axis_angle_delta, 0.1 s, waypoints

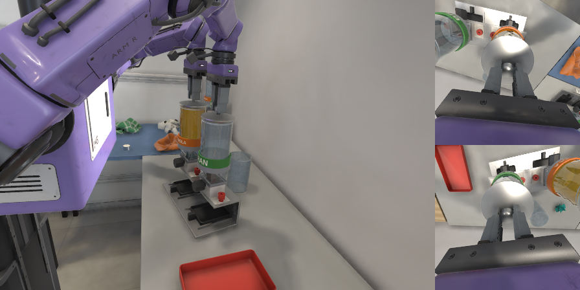R 423 134 394, 0 0 -100, -28 96 0, 23. L 372 310 395, 0 0 -100, -28 96 0, 24. Base. Camera 253 -525 538, 24 90 -36, 97 -23 8

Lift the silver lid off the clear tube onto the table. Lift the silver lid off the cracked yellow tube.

right position: -0.1 -0.4 2.5; rotation: 0.24 0.22 -0.95 0.7; gripper: 0.0
left position: -0.2 0.5 2.1; rotation: -0.35 0.53 -0.78 0.6; gripper: 1.4
base: 0.0 0.0 -0.1
